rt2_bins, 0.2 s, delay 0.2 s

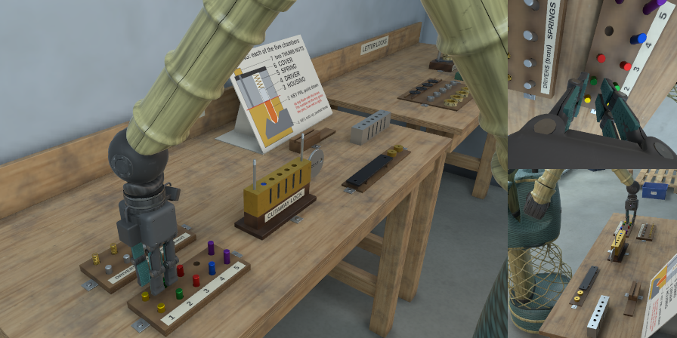R 672 -105 50, -1 0 -100, -94 33 1, 24. Camera 303 390 564, 32 -83 -46, -94 -35 -1

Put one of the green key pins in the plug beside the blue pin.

0 128 128 125 128 128 128 200
